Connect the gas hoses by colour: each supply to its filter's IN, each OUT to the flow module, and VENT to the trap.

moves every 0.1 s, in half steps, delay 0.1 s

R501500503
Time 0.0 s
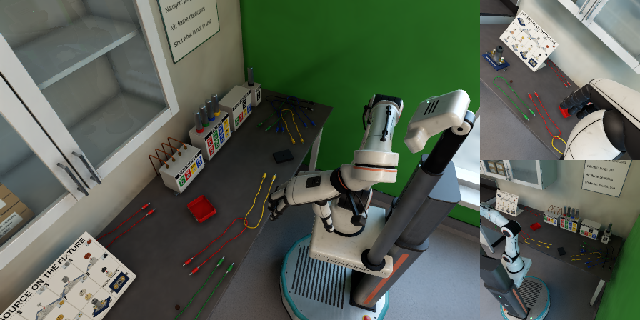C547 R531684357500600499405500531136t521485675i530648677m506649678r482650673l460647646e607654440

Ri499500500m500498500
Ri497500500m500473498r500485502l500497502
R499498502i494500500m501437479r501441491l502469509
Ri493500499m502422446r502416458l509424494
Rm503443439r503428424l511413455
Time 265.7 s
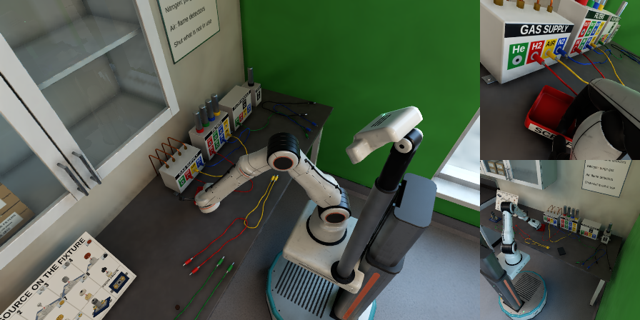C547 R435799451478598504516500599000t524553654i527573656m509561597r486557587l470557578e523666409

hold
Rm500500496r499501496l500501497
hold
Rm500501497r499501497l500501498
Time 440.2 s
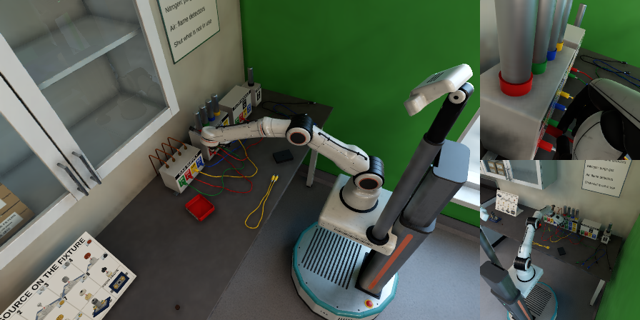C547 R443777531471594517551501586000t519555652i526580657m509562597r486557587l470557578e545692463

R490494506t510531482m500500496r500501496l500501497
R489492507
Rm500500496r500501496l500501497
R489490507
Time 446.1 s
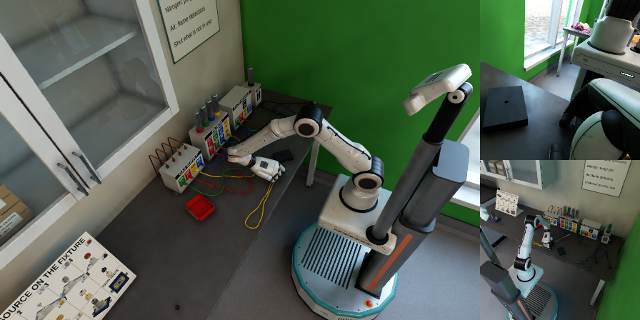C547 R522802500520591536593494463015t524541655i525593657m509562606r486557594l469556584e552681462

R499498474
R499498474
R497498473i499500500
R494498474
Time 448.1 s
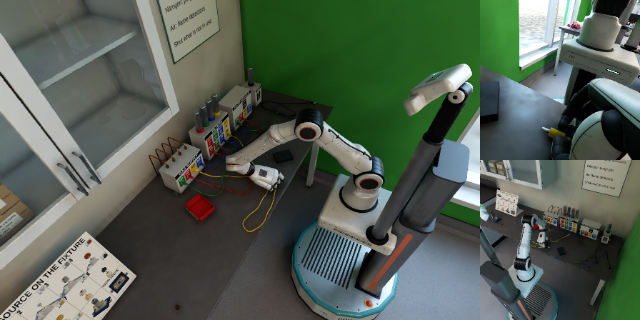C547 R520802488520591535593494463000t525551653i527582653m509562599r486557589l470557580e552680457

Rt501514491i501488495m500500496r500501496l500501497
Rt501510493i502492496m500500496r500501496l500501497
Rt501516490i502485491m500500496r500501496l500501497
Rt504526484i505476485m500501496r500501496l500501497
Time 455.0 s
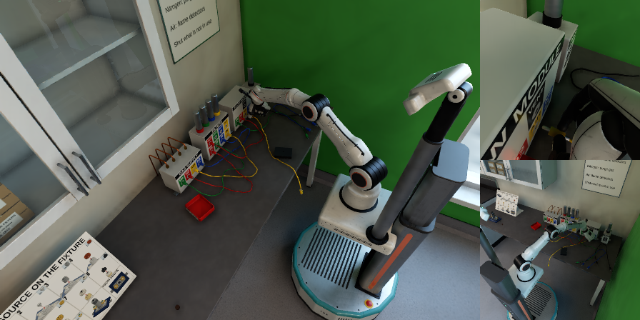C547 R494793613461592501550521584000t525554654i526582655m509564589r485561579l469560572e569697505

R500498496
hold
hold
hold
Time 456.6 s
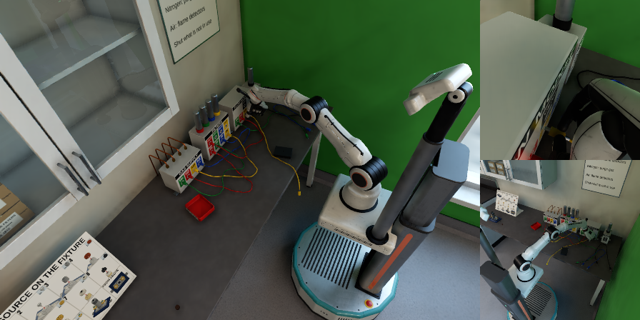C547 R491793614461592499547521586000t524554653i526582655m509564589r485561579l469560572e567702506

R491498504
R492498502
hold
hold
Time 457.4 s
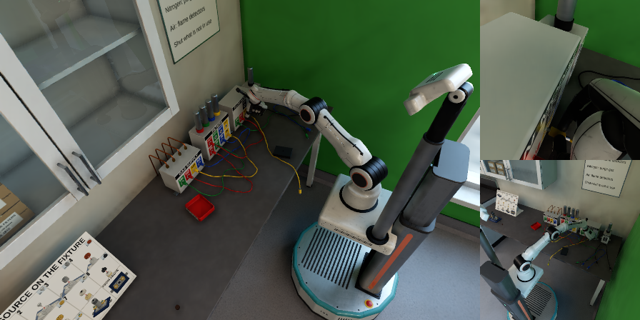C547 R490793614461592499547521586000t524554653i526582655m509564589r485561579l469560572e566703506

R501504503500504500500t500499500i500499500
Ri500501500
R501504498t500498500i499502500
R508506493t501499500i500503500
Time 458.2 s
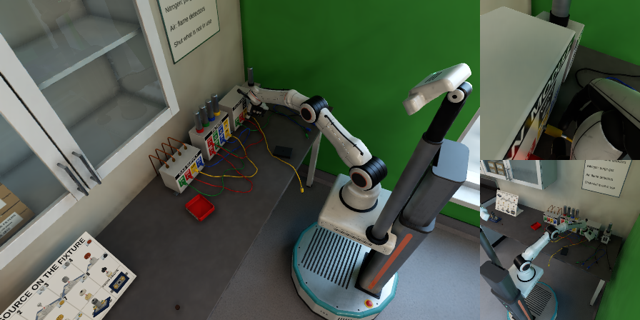C547 R492794613461592500549521585005t524549654i526586655m509564589r485561579l469560572e568700505

R506498494t500498500i500499500m500499504r500499502l500499502
Rt500497501i500500501m500499508r500497508l501496504
Ri500501501m500499508r500498506l500498506
Rm500500509r501496506l502497505
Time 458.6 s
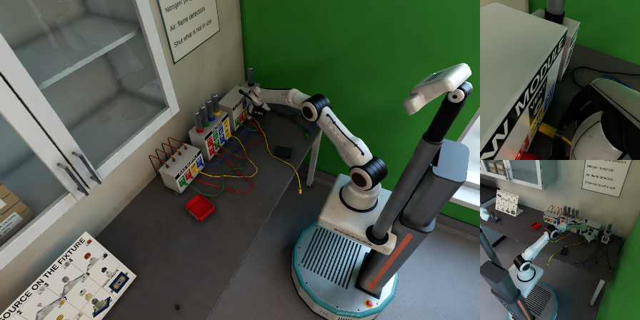C547 R494794612461592500549521585006t525547654i526586656m509563594r486558584l469557575e568698505

Ri499500500m500499510r500499507l501499507
Rt500505500i500495500r500499508l501499507
hold
hold
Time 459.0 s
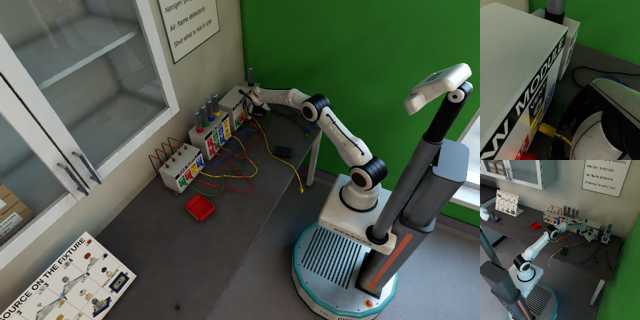C547 R494794612461592500549521585004t525548654i525585657m509561605r486557592l469555583e568698505

Rt500503500i501495500
Rt500503500i501495500
Ri500495500
R500498500t500498500i500495500
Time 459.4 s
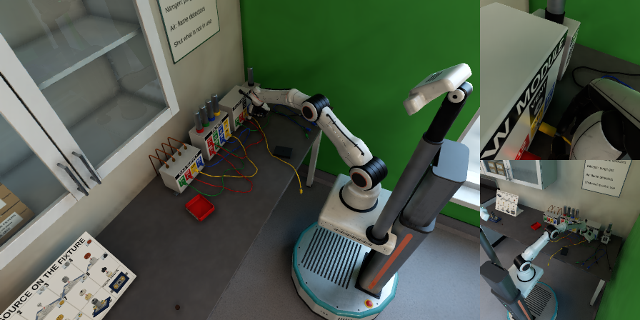C547 R494794612461592500549521585000t525551655i526579657m509562605r486557594l469555585e568698505

Ri500495500
R501498498t500501500i500499500
Rt502516493i503487492m500500498r500501498l501500498
Rt503526487i505479485m500499495r500500496l501501496
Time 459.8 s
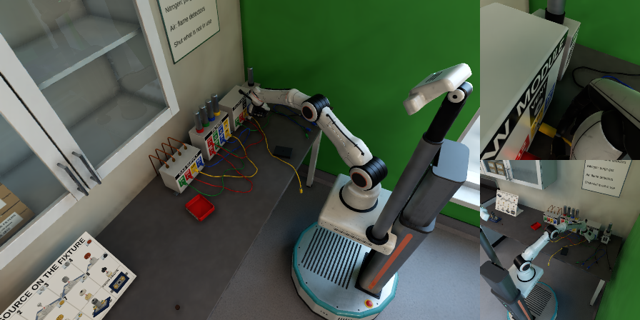C547 R494794612461592500549521585000t525550655i526576657m509562605r486557594l469555585e568698505

Rt503521490i504482488r500500496
R496494500t502521489i503480487m500500495r500500496l501501496
R488490500t504524487i505478485m500500495r500500496l501501497
R481490501t504526486i505476484r500501496l501501497
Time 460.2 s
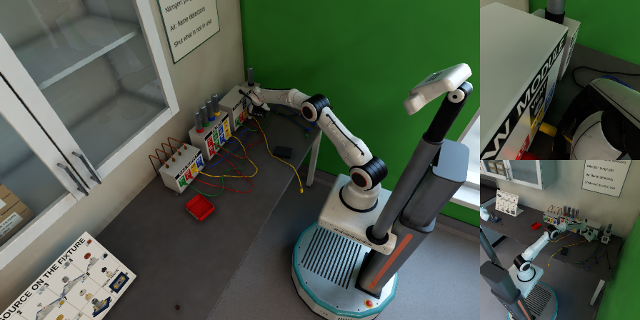C547 R494794612461592500549521584000t524554653i527575656m509561599r486557589l470557580e568698505

R476490502502500501500t505529484i506473481m500500496r500501496l500501497
R470492504t506531481i507470478m500500496r500501496l500501497
R468490505t507531481i507469477m500500496r500501496l500501497
R471490502m500500496r500501496l500501497
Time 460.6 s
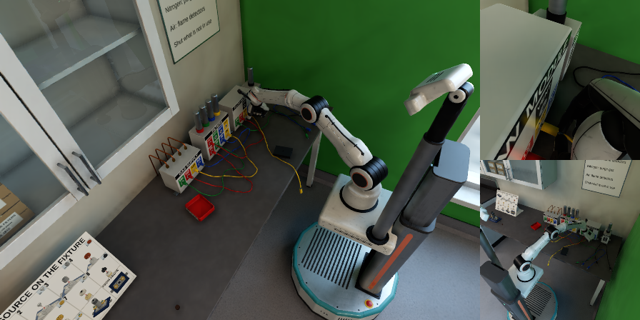C547 R491795613461592500550521584000t523559650i526575656m509561594r486558584l470558576e566702505

Rt507524487m500501497l500501497
Rt507524487i507470477r499502498
Rm500502498
Rt507526485i507469476r499502499
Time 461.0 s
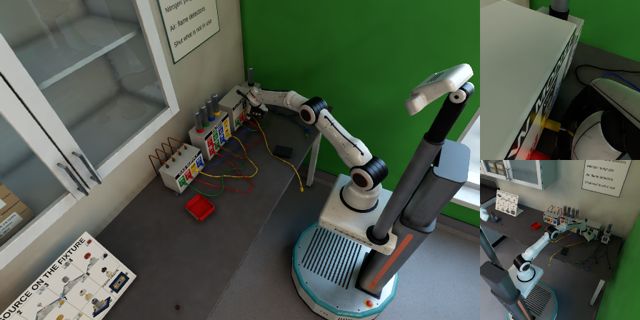C547 R491795612460592500550522583000t522562650i527574657m509562590r486559580l469559573e566702505

Rm500502499
Ri508468475
Rt508526483i508467474r500501499
Rt509527482i508467473
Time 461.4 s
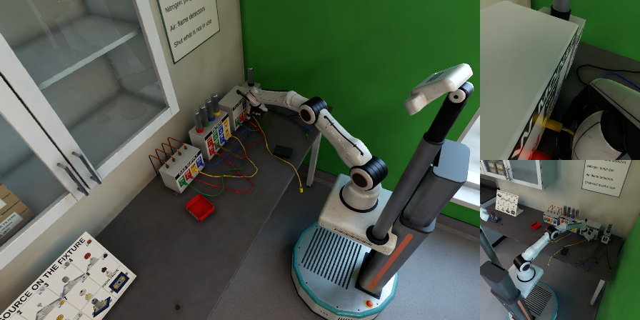C547 R490795612460592500550522584000t521563652i526574658m510564589r486560580l469559572e566702505

Rt510529480i508468473
R496480500t509526483i507470476m500500501r499500500l500500501
R512482500t507510491i504486487m500498506r500500504l501498505
R522482498t505489501i500507497m500495509r501495507l502496507
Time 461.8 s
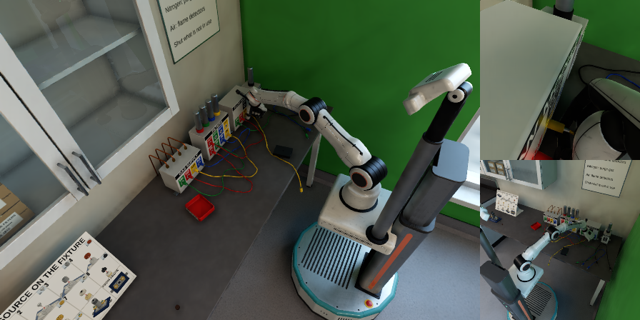C547 R489796613460592499549523584000t520563652i527573657m510564589r486561580l469559572e566702506

R519482499t503481503i498516499m499498513r501497512l501497510
R512472500t504481504m499500510r500498509
R510456494t503485502i499511502l500500505
R523444481499494497500t502496500i500503501m500501503r499500503
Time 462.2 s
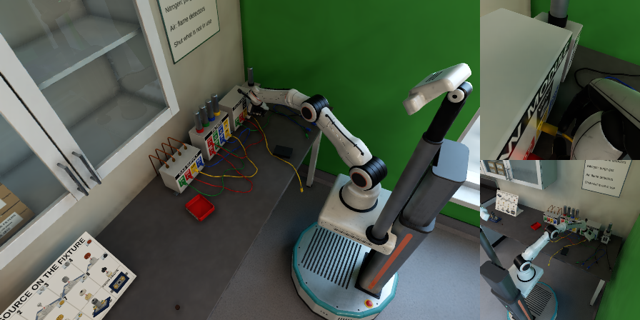C547 R492792613460592501549521585005t523547655i525586656m509561602r486557591l470556582e568698505

R541436461501482498500t500502500
R552444445503468499500i500499500
R549466434503454499500
R539488435501446498500
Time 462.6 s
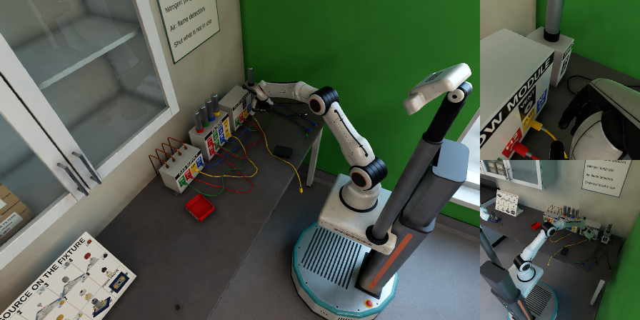C547 R501780604461592496534518592010t524544655i525589657m509562605r486557594l470556584e579678495

R534498441501448498500
R529500450502454501500
R525500452502456501500
R523500456500460500500
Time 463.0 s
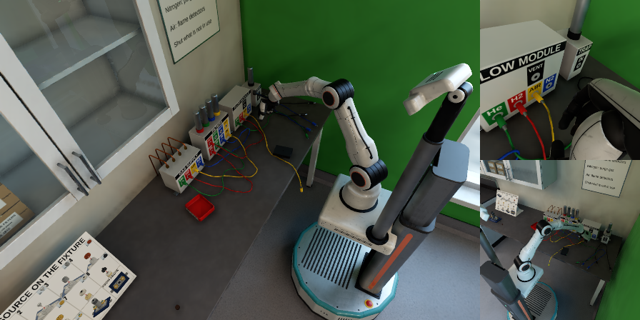C547 R508779591466593484497516599009t524545655i525589657m509562605r486557594l470556584e587670490

R523500456500460500500
R523500456501460503500
R523500456501460503500
R521500455501458503500
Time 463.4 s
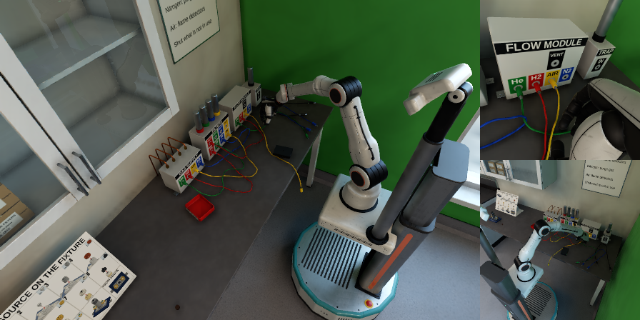C547 R514780581472593477468514594009t524545655i525589657m509562605r486557594l470556584e592666487

R523500451501456503500
R524500445501452503500
R526500441501448503500
R528500438500446504500
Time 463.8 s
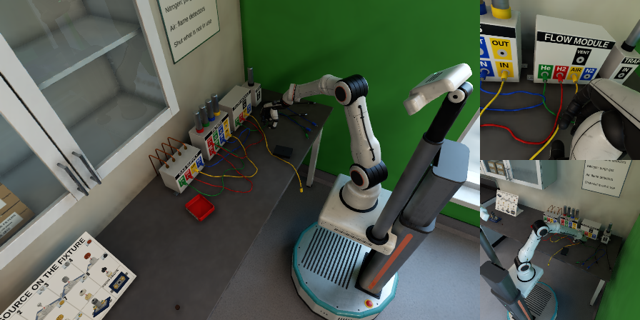C547 R519780571480594472442512581009t524545655i525589657m509562605r486557594l470556584e596664486

R531500433500442504500
R531500433500440504500
R531500433497440505500
R532500431495440504500
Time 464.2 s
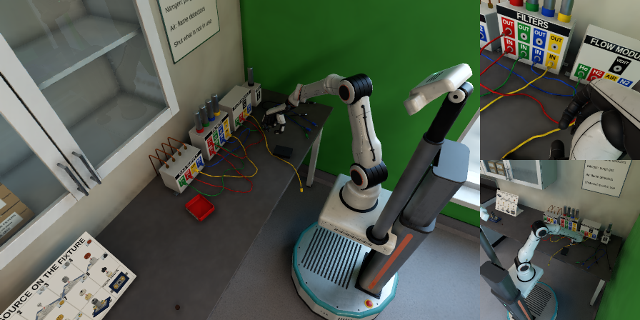C547 R527780555492594468411508545009t524545655i525589657m509562605r486557594l470556584e599663486

R531500430497440505500
R531500430497440505500
R532500431496440502500
R533500429496438502500
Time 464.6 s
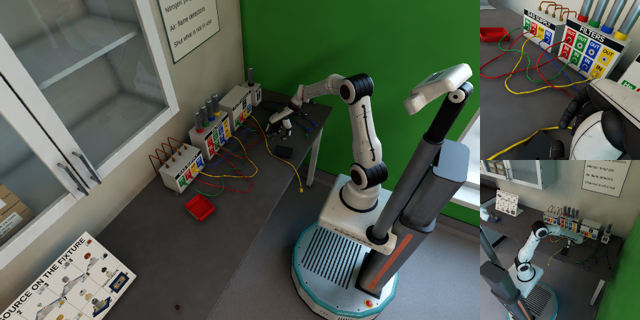C547 R534781542502595468400505508009t524545655i525589657m509562605r486557594l470556584e599663486

R532502428494438503500
R531502430494440503500
R532510431495442502500
R532526431495442502500
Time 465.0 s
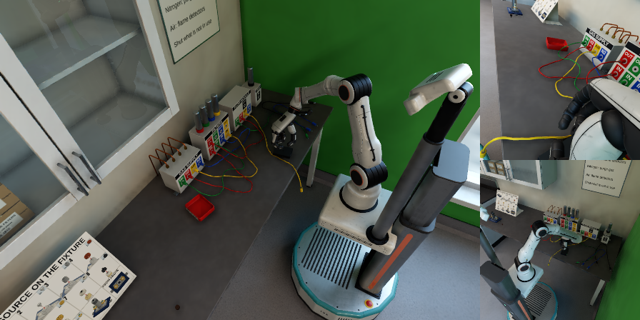C547 R542782525515595472409502458009t524545655i525589657m509562605r486557594l470556584e597663485

R527542440493450501500
R516552463494468499500
R508546482497486498500
R504524493
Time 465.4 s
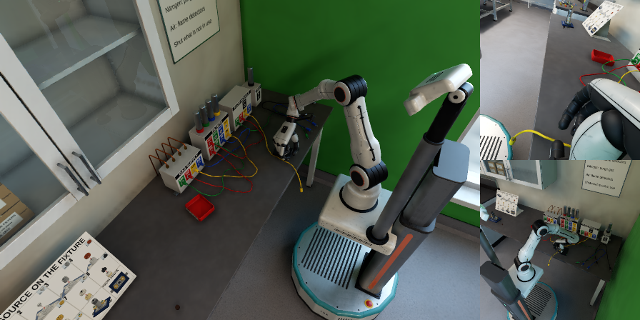C547 R548791515523594476426501433009t524545655i525589657m509562605r486557594l470556584e593666488

R501506498
hold
hold
hold
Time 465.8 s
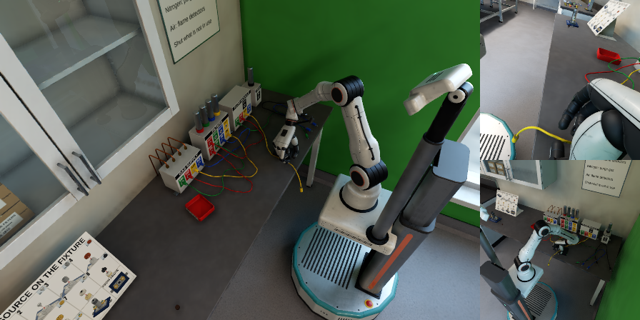C547 R548793515523594475426501432009t524545655i525589657m509562605r486557594l470556584e592667489

R509504484499500502500
R517514470
R518524469
R513532477
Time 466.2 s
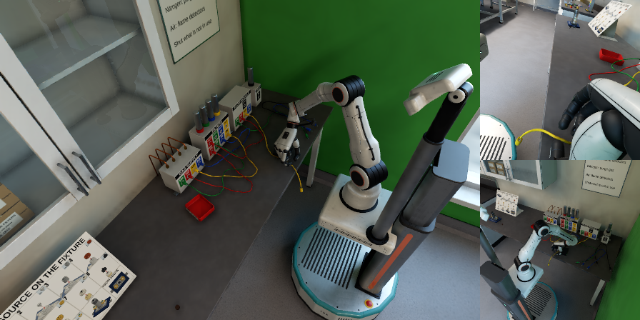C547 R550796510523594475426500432009t524545655i525589657m509562605r486557594l470556584e593666488

R507534488
R502528497
R501516498500498500500
R501504498
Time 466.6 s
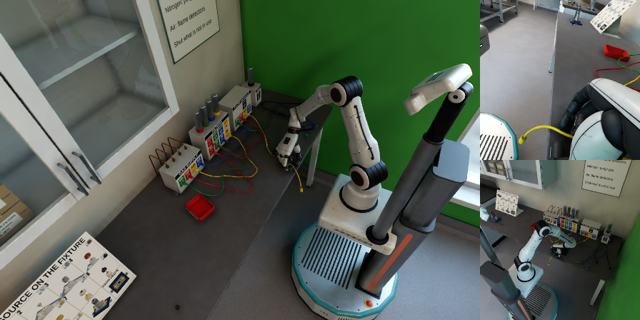C547 R551802509523594475427500432009t525545655i525589657m509562605r486557594l470556584e591668490

Rt500500499i500498499
Rt500505498i500494498m500500498r500500497l501500498
Rt501511495i502488494m500500495r500500496l501500496
Rt502522490i504479489r500500496
Rt504530484i506472483m500500495r500500496l501501496
